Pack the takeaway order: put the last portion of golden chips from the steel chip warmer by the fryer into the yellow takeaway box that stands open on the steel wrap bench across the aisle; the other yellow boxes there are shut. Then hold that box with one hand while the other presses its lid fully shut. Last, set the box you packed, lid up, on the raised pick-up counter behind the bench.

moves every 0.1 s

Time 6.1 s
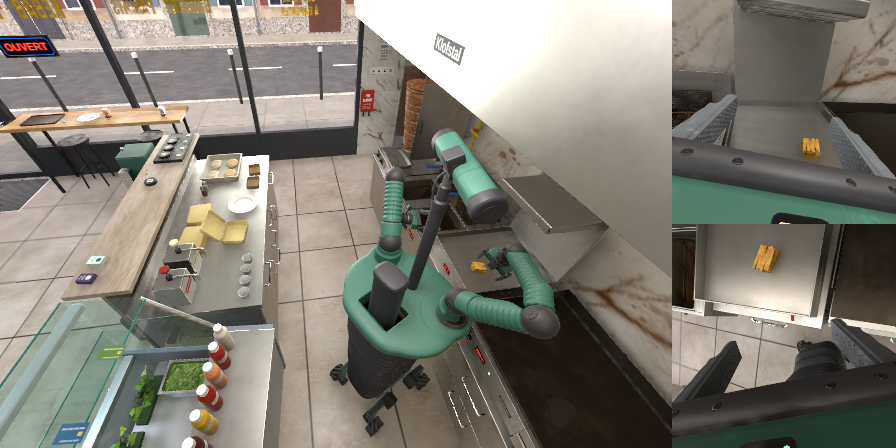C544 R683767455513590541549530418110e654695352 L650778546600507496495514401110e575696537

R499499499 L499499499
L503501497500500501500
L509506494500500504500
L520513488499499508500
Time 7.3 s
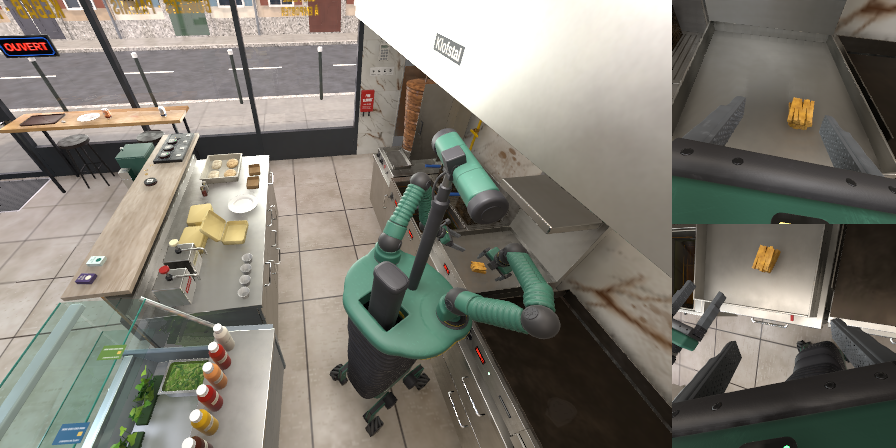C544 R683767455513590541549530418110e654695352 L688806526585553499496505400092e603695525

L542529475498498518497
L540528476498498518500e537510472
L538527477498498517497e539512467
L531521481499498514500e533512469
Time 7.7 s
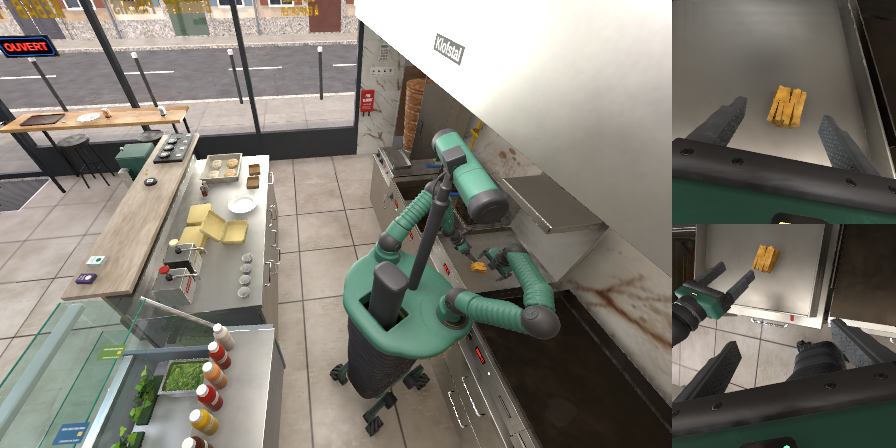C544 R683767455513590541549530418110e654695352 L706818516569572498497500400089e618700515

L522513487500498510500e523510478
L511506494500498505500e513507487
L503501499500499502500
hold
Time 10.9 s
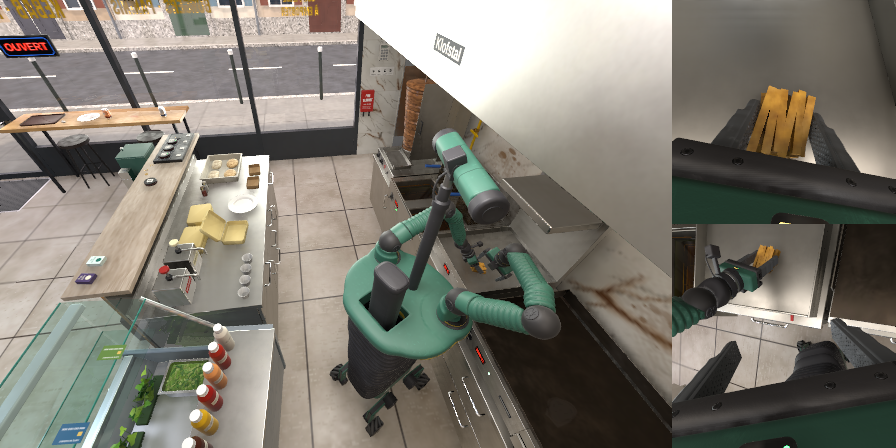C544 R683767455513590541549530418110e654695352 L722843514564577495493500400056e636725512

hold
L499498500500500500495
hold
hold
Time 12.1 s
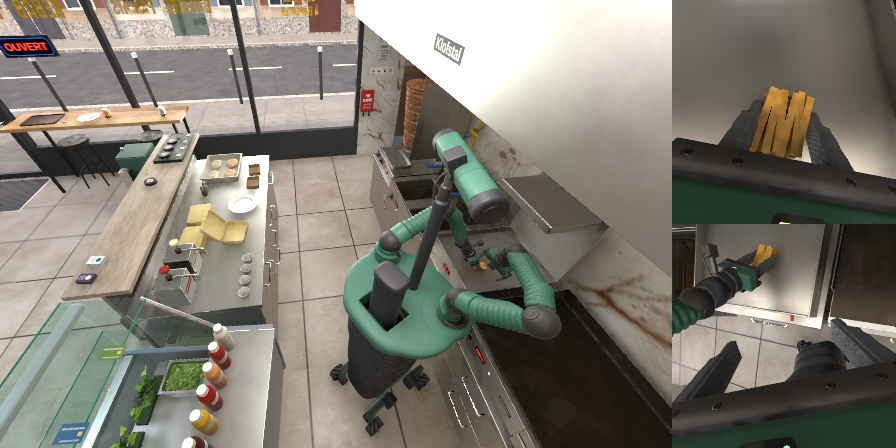C544 R683767455513590541549530418110e654695352 L722842514564577496493500400052e636723511

L495471501
L487465503500499500500
L476467506
L465471508500498500500
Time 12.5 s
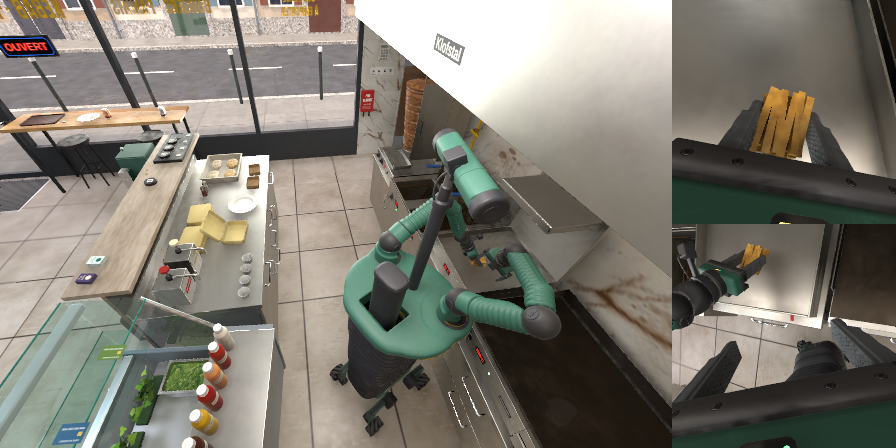C544 R683767455513590541549531418110e654695352 L715828515564577497494500400052e630712511

L457475510500498500500
L453476511500498500500
L452477511499498500500e470472506
L452478512499497500500e467473507
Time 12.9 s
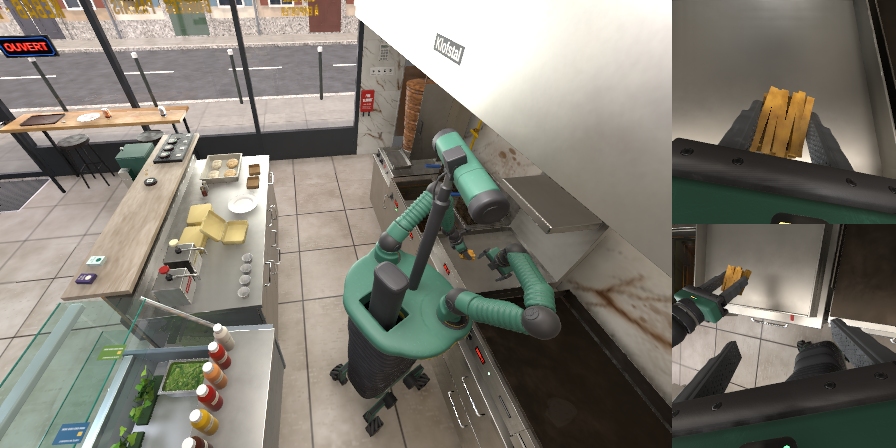C544 R683767455513590541549531418110e654695352 L696819520565576499498500400052e619698511

L452478512
L452477512500498501500
L452477511500498501500
L453478511500497500500
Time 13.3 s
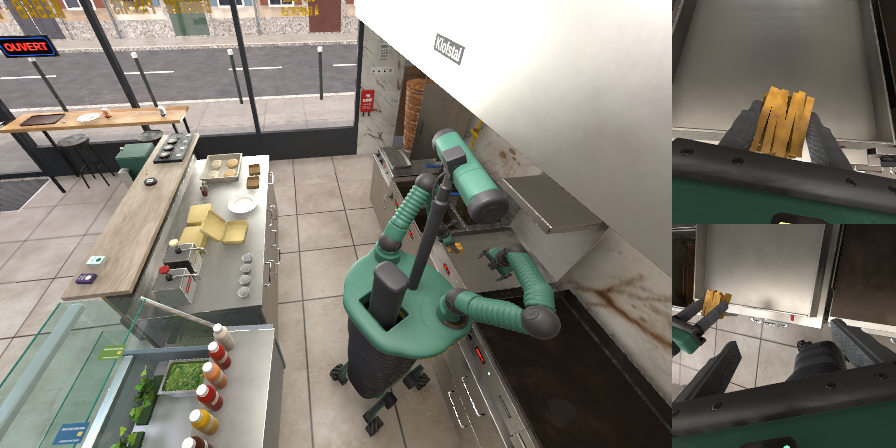C544 R683767455513590541549530418110e654695352 L677809524564577501502500400052e604687511

L455479510
L462482509499498500500
L472487507
L484492504
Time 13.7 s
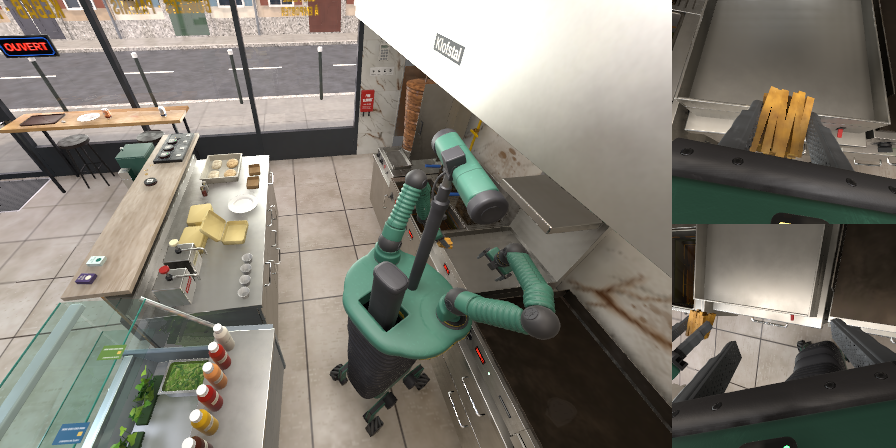C544 R683767455513590541549530418110e654695352 L663803528565576502504500400052e592681508

L493496501
hold
L499499500
hold
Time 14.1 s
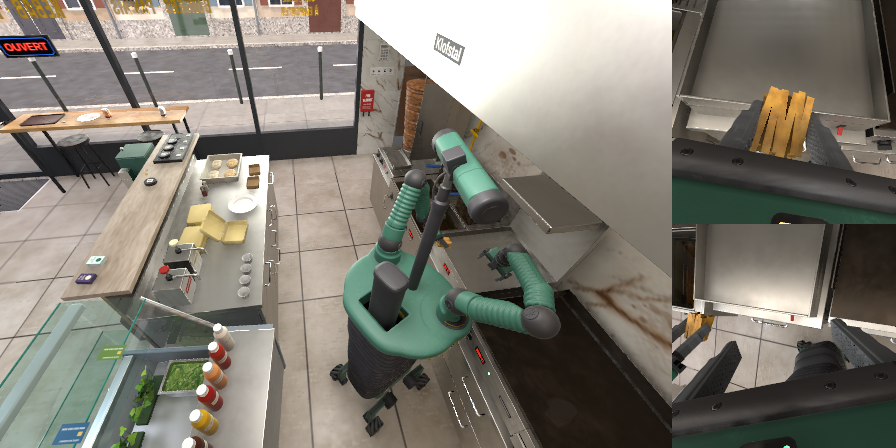C544 R683767455513590541549530418110e654695352 L663803528564577502504500400052e590680507

hold
B501504505
B503510515
B504517526
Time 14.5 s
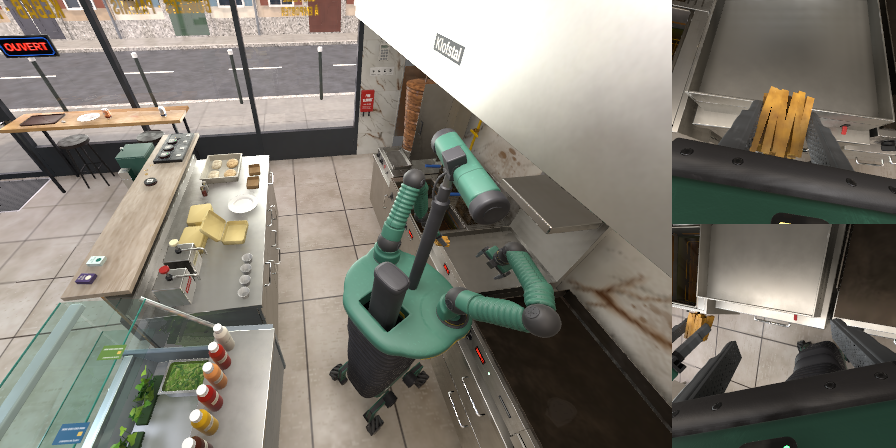C544 R682767459512590542551531420110e655695355 L659803531564577505507500400052e588680509

B505524536
B507531545
B508537553
B508542561
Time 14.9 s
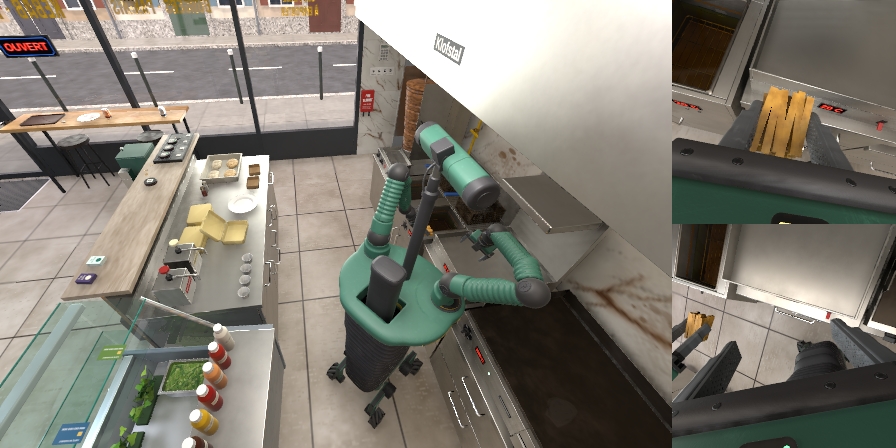C544 R670767487505590543562531428110e658694378 L637803555563577514521500402052e572680521

B509546568
B510549573
B510552576
B509554579
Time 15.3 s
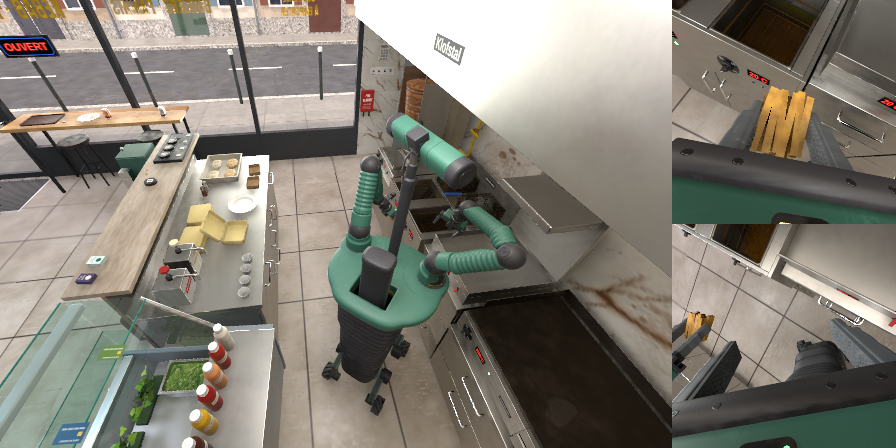C544 R645767524496590543577530444110e658695413 L598803583558577527543500410052e543680535

B509554580
B510553578
B510552576
B509549572
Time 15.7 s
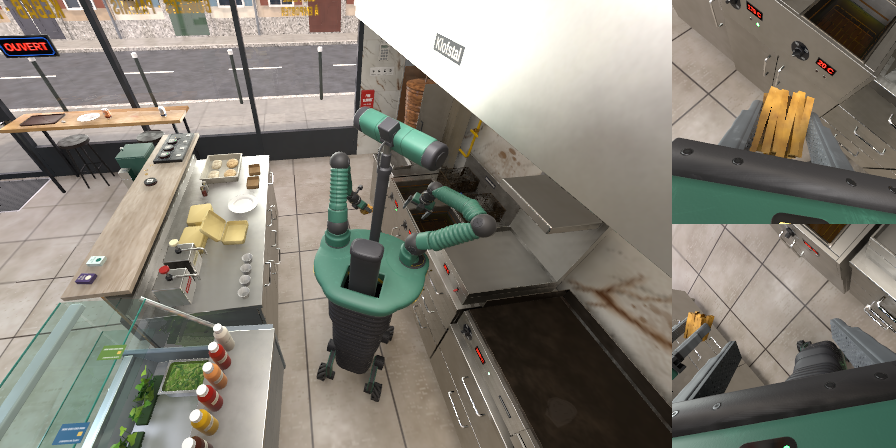C544 R610767556486590541588530463110e649695451 L550803602551576540563499422052e508680542

B509545567
B508541560
B507536553
B506529544
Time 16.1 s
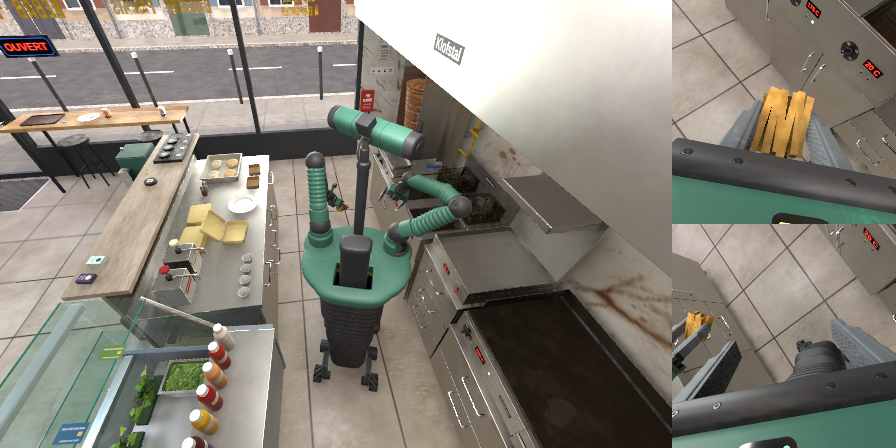C544 R579767573479590538593530479110e636695478 L512803608543576548575499434052e481680542

L503497497500499501500 B505523534
B504516524
B502509513
B502503506
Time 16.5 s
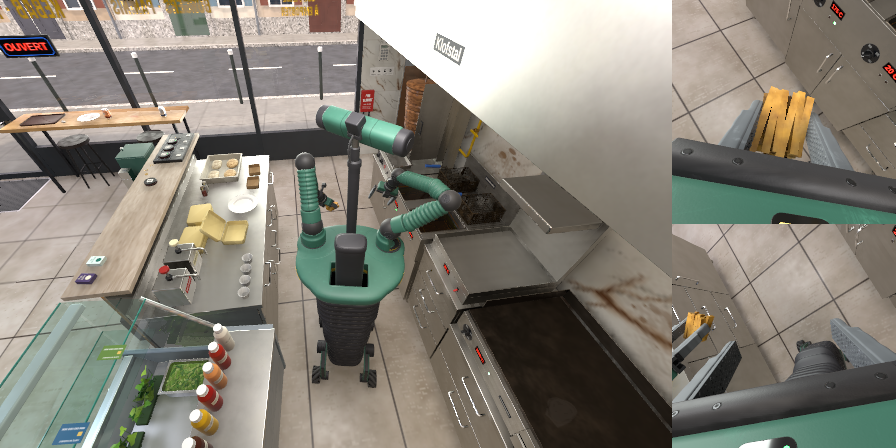C544 R568767578477590536594530485110e630695489 L499803609539577551580499439052e470680540

L504498498 B505500509
B510498519
B516498529
B522499539
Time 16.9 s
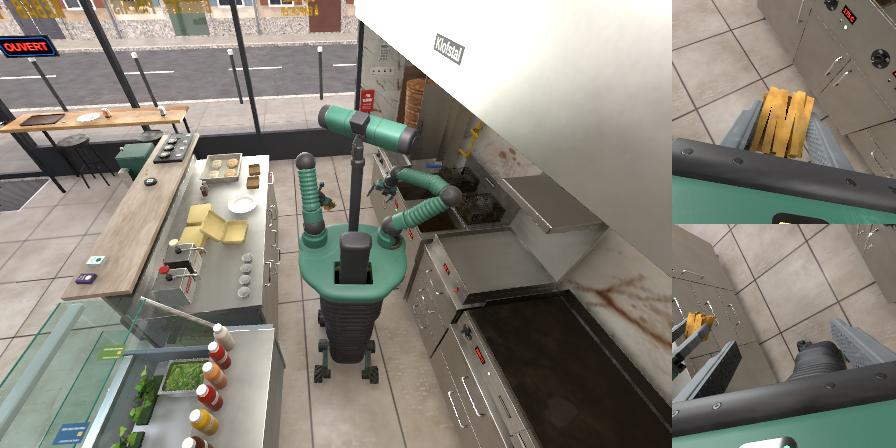C544 R564767585474590535595531492110e630695499 L493802611535577554584500445052e468680541

B527499549
B531499558
B535498565
B538498570
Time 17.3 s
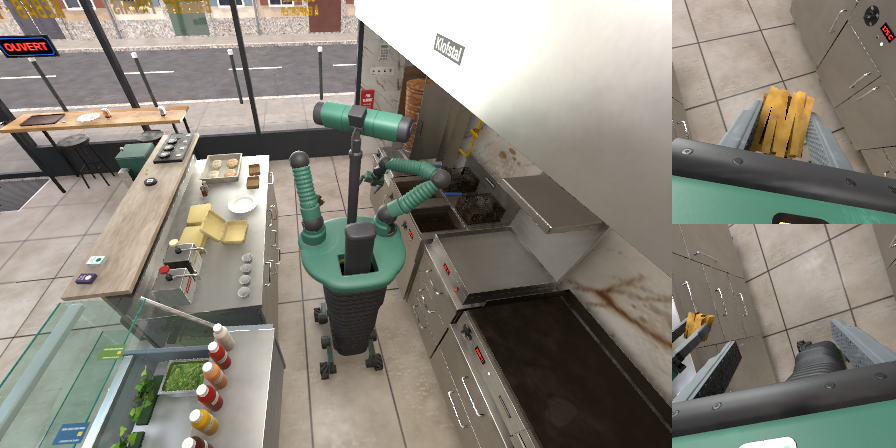C544 R549767603469590530595530506110e627695530 L475803618526577558591500459052e460680544

B540498575
B542499578
B543499579
B542499579
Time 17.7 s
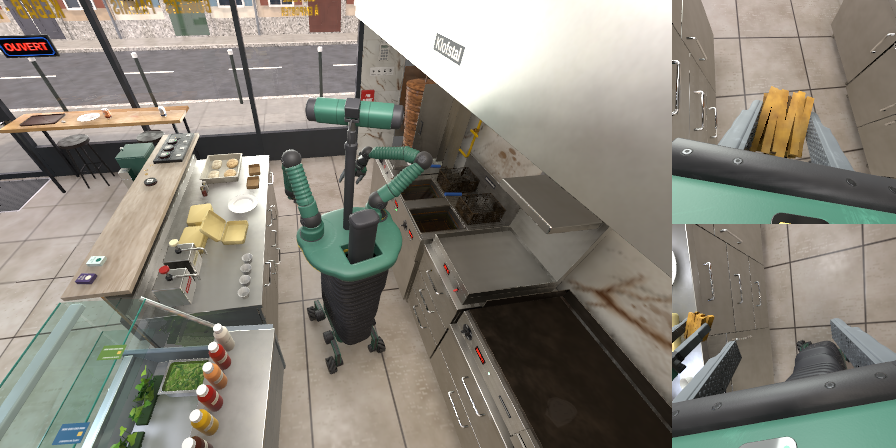C544 R519767626462590521590531531110e616695571 L444803621510577563599500484052e450680546

B541499577
B540499574
B538499570
B534498563
